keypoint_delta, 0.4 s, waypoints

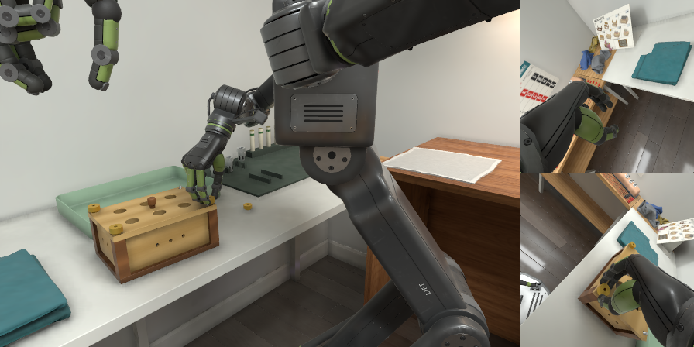R -123 308 786, 0 100 -1, -61 0 -79, 16, tips 14 30 124, 24 62 126, 5 62 125, -10 42 56, -22 41 52. L -164 16 331, -1 100 0, 99 1 12, 34, tips 15 -22 124, 23 -71 125, 7 -71 125, -10 -41 66, -21 -39 60. Base. Camera 1192, -1 31 95, 100 3 0

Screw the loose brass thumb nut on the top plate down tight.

R501500498490499491508499512t501503499i500498499m500499499r499500499l500501499 L500500500t500500500i500500500r500500500l500500500 B500500500
